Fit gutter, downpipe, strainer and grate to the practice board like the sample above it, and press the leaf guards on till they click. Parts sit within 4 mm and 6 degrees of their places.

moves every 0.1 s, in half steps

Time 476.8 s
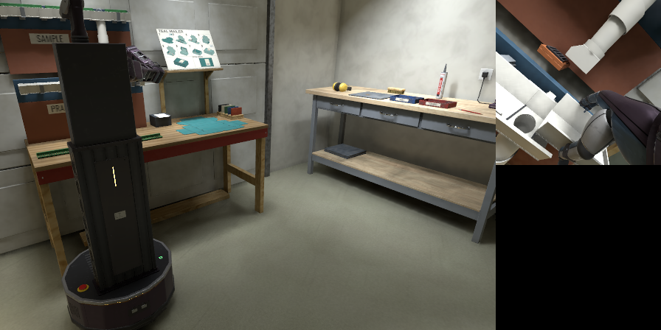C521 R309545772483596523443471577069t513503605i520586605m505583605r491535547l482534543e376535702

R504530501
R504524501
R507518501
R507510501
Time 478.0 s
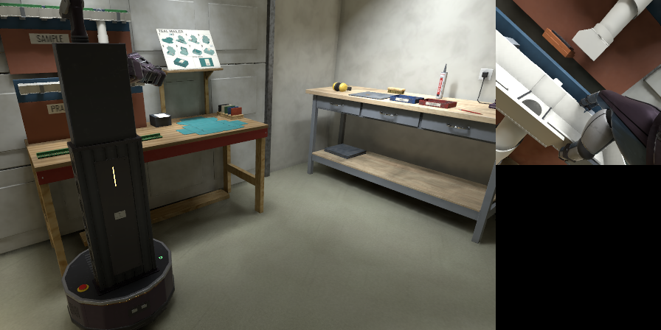C521 R311553774482596523443471577069t512503605i521586605m505583606r492536546l482535542e378539701

Rt495486498i501510497m500512499
Rt494481496i501511496m501516497
Rt494478494i501512495m501516496
Rt496479489i500504498m500507498
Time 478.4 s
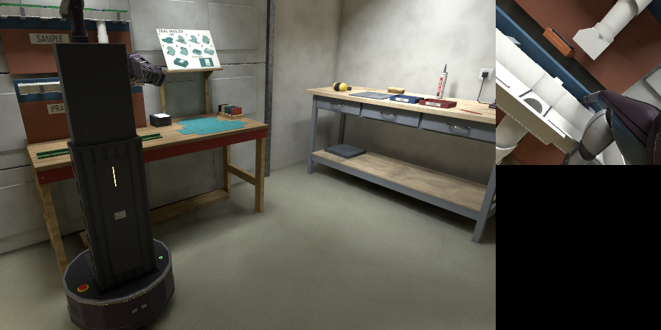C521 R311553774483596523443471577081t507486601i522598600m506600603r492536546l482535542e378539701

Rt499488494i498496502m498497501
Rt500494497i497494503m498493502
Rt501501501m498494502
Rt501503502i498498501
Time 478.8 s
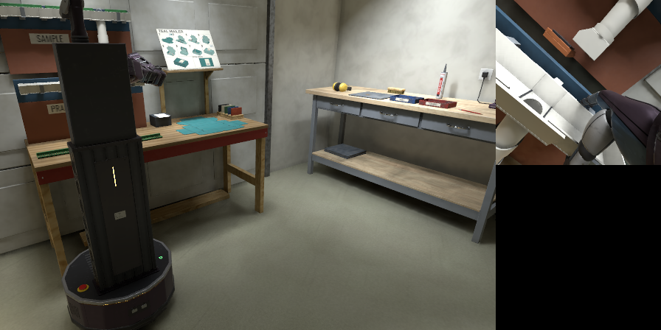C521 R311553774483596523443471577081t507478598i519593603m504594605r492536546l482535542e378539701

Rm499498500
Rm500499500
hold
R500496497
R500480497e500486503
R500464494e499480504
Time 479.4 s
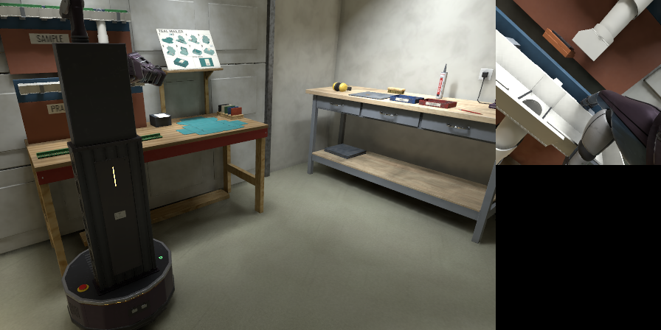C521 R311553774483596523443471577081t507481599i518592603m504593605r492536546l482535542e378538701

R502456491e503478503
R505462488e504486501
R505476491e507492498
hold
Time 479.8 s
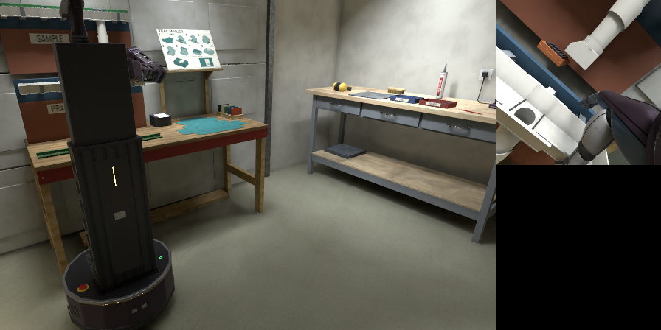C521 R312545772482596523443471577081t507480599i518592603m504593605r492536546l482535542e378535702

hold
hold
hold
R512498471500498500500t505514505i502492502m502491500r500498509l501497508
R528496442t505521505i502485502m502485500
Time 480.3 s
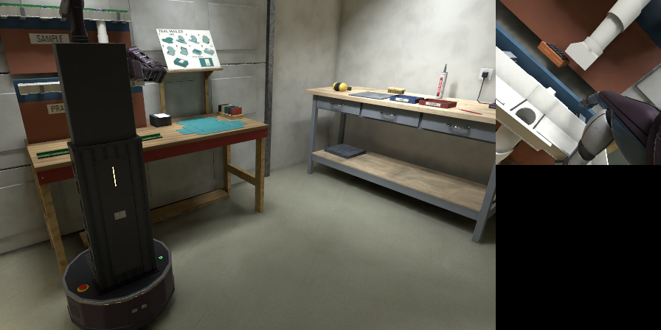C521 R313545771482596523443471576081t508482600i518590604m504591605r492535548l482534544e380535701

R539498417500496497500t505519505i502485502
R540502404500494494500t502513502i500494500m500494500l500500502
R531512396498492493500i500496500m500495500
R521522393500490492500t500508499i500505501m500509501
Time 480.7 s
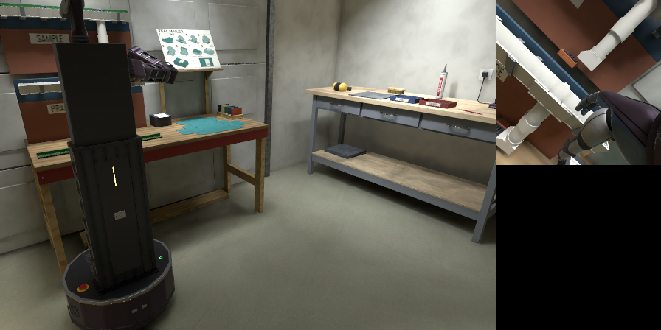C521 R321546752485596523439472574061t513503606i520577605m505578605r492534555l482532550e397535695

R505536395499486489500t501518497i500504501m500503501r500500499l500501499
R491548401498484487500t500500499i500498500m500496500r500500501l500501500
R474560409499482486500t500495500i500496499m500493499r500500501
R459566420499482486500t500500501i500499500m500498500r500500499
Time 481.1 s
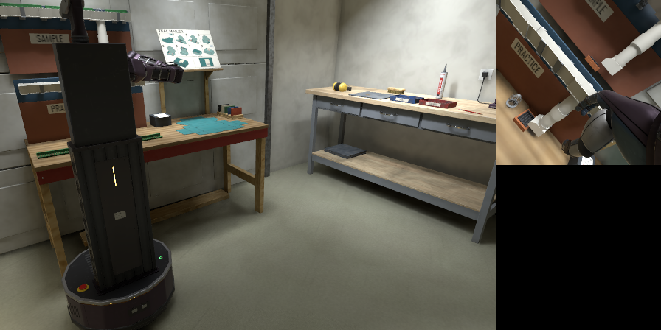C521 R320555732490597523429477567055t513509604i520576606m505577606r492534556l482533550e404535691

R446574431498482485500t500495500i500498499m500498500r500500499l500499500
R439576443499482483500r500500499
R432578450501480484500r500500501e442542520
R431576457501480484500
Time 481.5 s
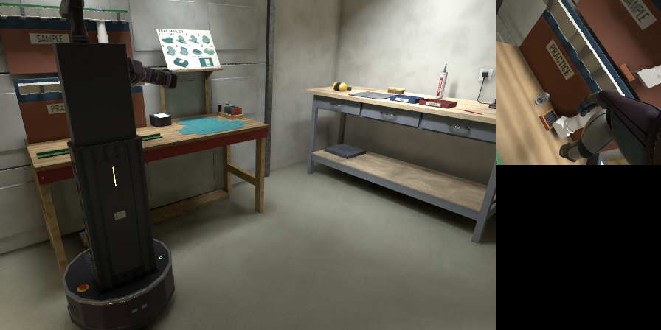C521 R308571719499598522419486557057t513505605i520574605m505575606r492534555l482533550e394544694

R427574467502482486500
R421576478501482487500
R418572496501484487500
R416566513501488490500
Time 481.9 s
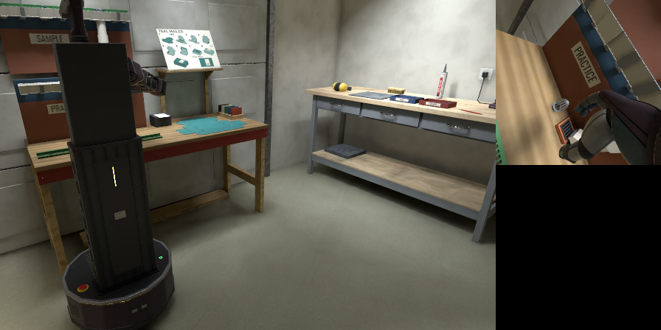C521 R293587715506597523411495546058t513504604i520574605m505575606r492534556l482532550e378554696

R417556533501490493500
R419546551501492496500
R423538565503494497500
R428536569501496499500
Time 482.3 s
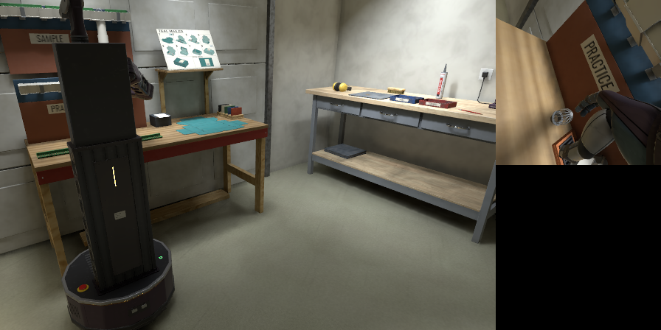C521 R275598725510597523408499540058t513504604i520574605m505575606r492534556l482532550e359558696

R438540563501498499500
R451544552
R468538536
R484528518
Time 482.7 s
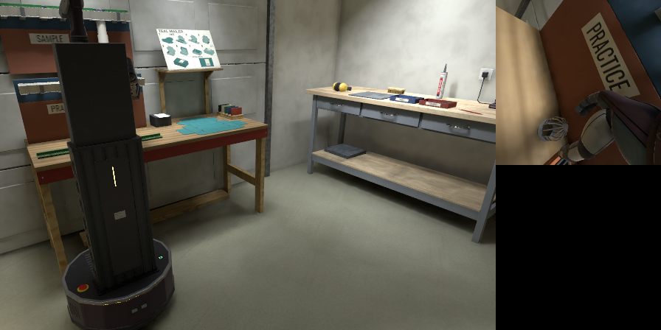C521 R264607736511597523408501539058t513504604i520574605m505575606r492534556l482532550e344558694

R495516506
R499510501501500501500
hold
hold
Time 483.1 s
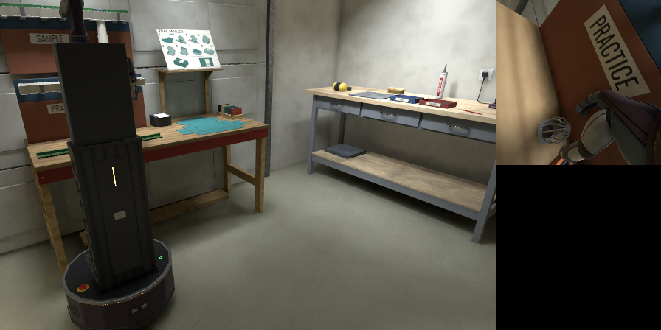C521 R264610737510597524408500539058t513504604i520574605m505575606r492534556l482532550e342559693

hold
hold
R500514500
R500532500
R499546499
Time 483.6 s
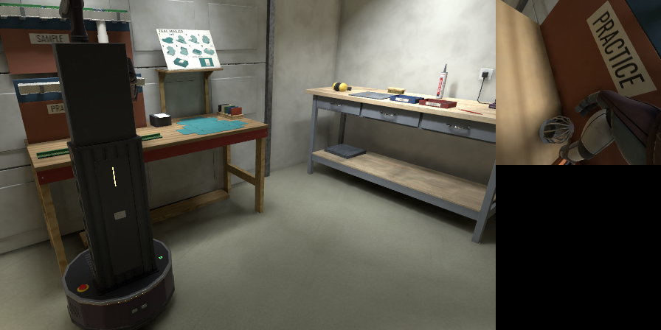C521 R264614737510597524408500539058t513504604i520574605m505575606r492534556l482532550e341561692

R499548499
R500540497
R501526499
hold
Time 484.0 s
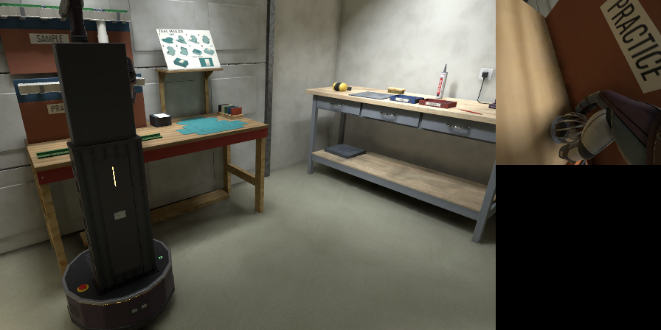C521 R264622737510597524408500539058t513504604i520574605m505575606r492534556l482532550e339564689

hold
hold
R500500497
Rt500505500i500494500m500495500
hold
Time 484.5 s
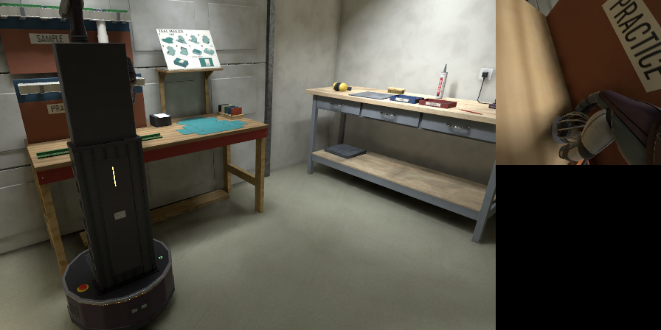C521 R264623737510597524408500539056t513505604i520573605m505574606r492534556l482532550e339564689

Rt500505500i500494500m500495500
Rt500505500i500495500m500495500
Rt500504500i500495500m500495500
Rt500504500i500495500m500495500
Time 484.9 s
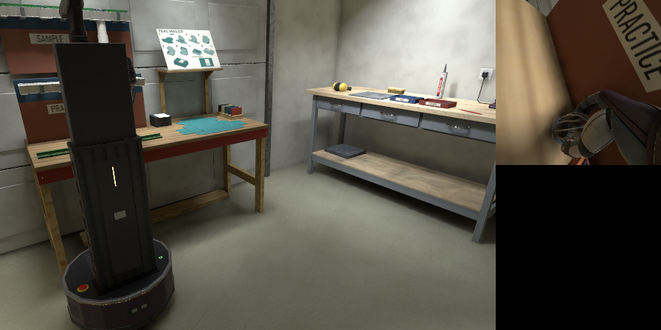C521 R264623737510597524408500539043t513511604i520566605m505567606r492534556l482532550e339564689

Rt500504500i500498500m500494500
Rt500499500i500501500m500494500
Rt500505500i500498500m500498499r500500499
Rt501512498i500495499m500496498r500500498l501501498
R499494499t501518497i499492499m500494497r500500497
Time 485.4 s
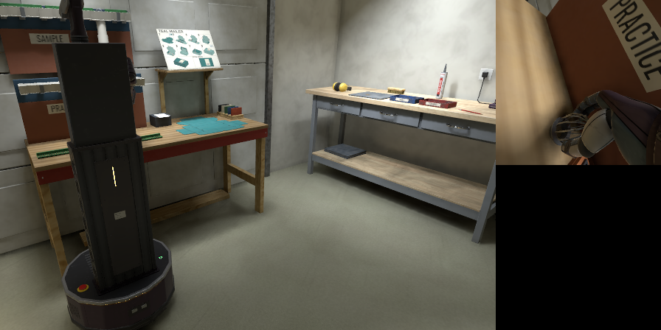C521 R264623737510597524408500539041t513511605i520564605m505564605r492534555l482533549e339564689

R499478499t501516498
R501458496t500516498i499491499m500491498r500500498l500500498e517482517
R508434491r500500498
R516418482500498500500r500500498l500500498
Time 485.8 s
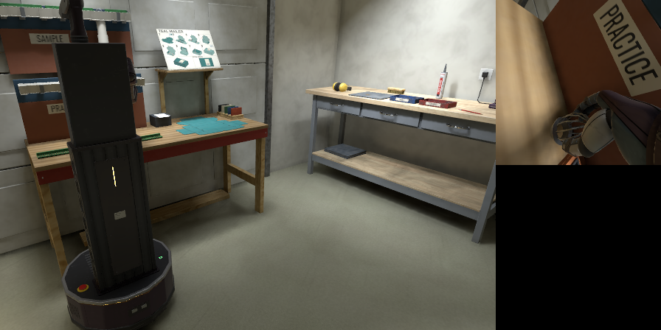C521 R264615737510597524408500539039t512512605i520564605m505564605r492534552l482533547e342561692

R529410467
R541410457500498500500t501516497i499493499m500492498r500500498l501501498
R548414452500498500500
R552414450500496500500
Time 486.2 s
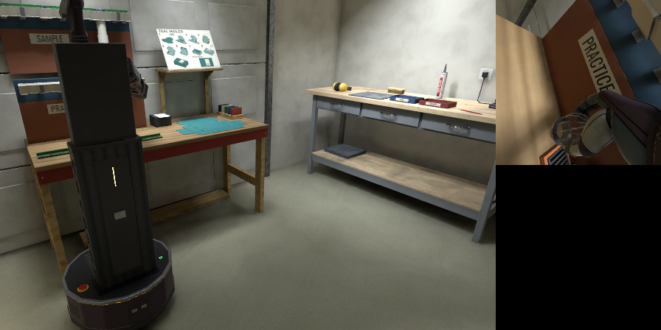C521 R272597729509596525407499538039t512512604i520563605m505564605r492534550l482534545e356556697

R551410457500494500500t502516497r500501498l500500498e559462518
R551406467501494499500e553452518
R550404480501494499500e555430519
R549402487501492501500e555416517
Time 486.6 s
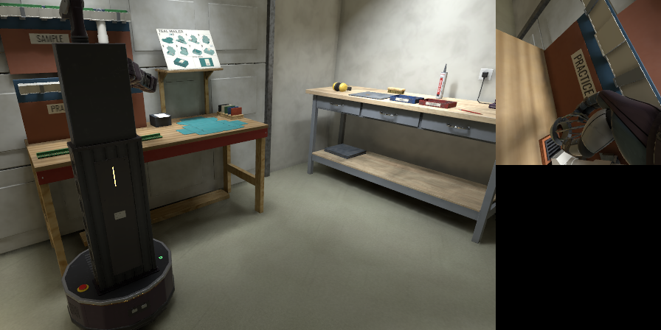C521 R282580723508596527406498534039t513512604i520564605m505564605r492535548l482534543e368546701

R549398496501490501500r500501499l500501500e556422510
R548400503501490501500e551430503
R546398511501488501500e547434499
R545398516503488500500
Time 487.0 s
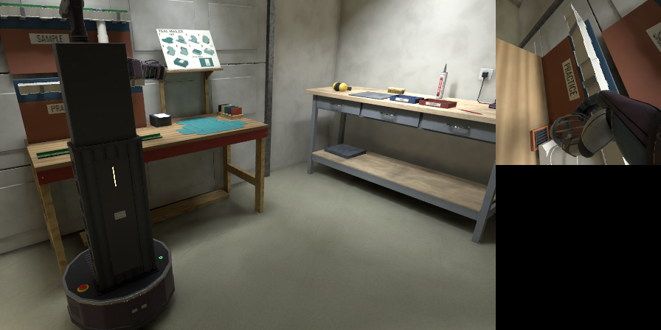C521 R293556724504596529404496526039t513512604i520564605m505564605r492535547l482535543e379531702

R544400520503488500500
R542402524504488501500
R541402532503488503500e533438487
R539406537503486503500e528432487
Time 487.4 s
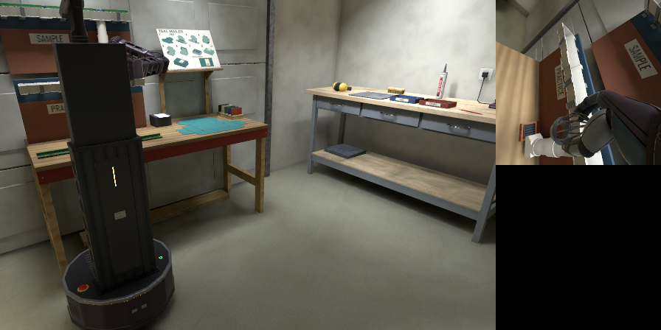C521 R302536729500595532402495517039t513512604i520564605m505564605r492535547l482535543e385520700

R533412551506486502500e511446491
R521430564506486502500e489456498
R497472578504490501500e468476506
R475514585503492500500e447498514
